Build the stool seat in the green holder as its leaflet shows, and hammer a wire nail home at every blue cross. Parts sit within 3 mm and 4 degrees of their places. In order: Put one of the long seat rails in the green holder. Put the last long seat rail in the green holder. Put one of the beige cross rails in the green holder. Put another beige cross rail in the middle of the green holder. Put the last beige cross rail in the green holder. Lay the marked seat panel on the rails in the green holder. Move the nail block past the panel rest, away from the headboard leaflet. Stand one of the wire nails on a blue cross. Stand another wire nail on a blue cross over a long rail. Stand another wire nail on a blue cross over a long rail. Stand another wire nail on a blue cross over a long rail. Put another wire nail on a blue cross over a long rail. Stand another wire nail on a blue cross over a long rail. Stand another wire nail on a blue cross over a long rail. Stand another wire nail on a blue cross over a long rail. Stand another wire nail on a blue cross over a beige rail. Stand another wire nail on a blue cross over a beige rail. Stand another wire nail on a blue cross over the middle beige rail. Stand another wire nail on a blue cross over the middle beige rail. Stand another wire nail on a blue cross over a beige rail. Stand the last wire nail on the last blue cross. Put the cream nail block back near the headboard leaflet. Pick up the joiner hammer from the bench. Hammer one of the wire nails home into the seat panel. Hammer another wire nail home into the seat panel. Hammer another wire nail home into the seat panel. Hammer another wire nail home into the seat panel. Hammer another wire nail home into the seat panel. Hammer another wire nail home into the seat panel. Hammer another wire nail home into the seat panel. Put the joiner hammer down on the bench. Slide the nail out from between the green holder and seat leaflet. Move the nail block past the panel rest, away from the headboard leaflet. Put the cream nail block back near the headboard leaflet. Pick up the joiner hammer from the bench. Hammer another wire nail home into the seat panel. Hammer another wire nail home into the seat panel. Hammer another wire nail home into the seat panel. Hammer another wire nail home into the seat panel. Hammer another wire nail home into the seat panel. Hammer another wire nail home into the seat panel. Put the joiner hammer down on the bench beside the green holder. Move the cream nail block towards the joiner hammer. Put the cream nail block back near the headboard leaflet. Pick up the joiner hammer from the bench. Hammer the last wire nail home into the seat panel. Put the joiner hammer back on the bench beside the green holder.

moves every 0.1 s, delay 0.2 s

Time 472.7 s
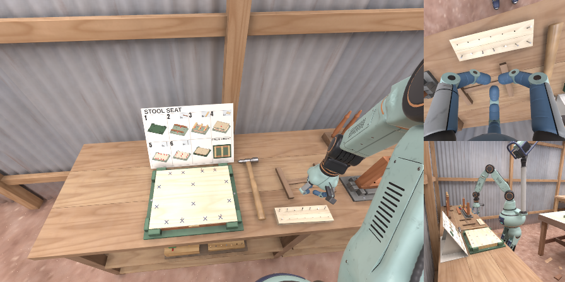C548 R596661334499600501425499567016t500484633i514508633m486508633e573523296 E495548

R549500481500534499500
R548503481500532499500
R539515484499526500500
R530527488499520500500
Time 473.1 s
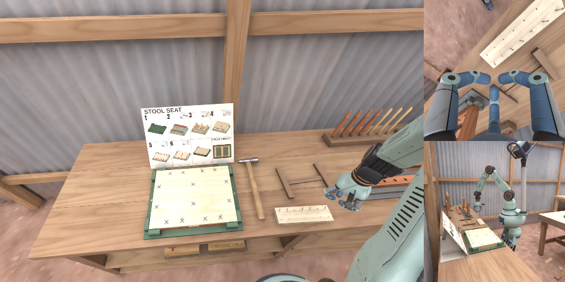C548 R618661326500600500468499595016t500484633i514508633m486508633e585525292 E495548

R516528494500511499500
R506523498
R500513500
R499504500500500499500
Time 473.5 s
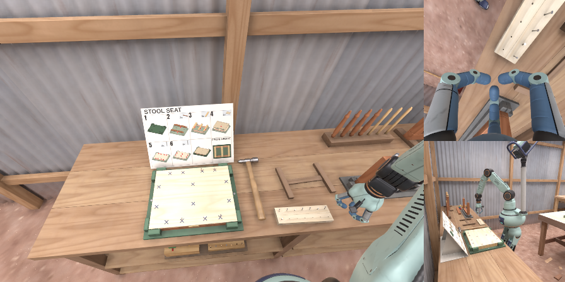C548 R629671322499600500493500600016t500484633i514508633m486508633e596532293 E495548

hold
hold
hold
B500503500
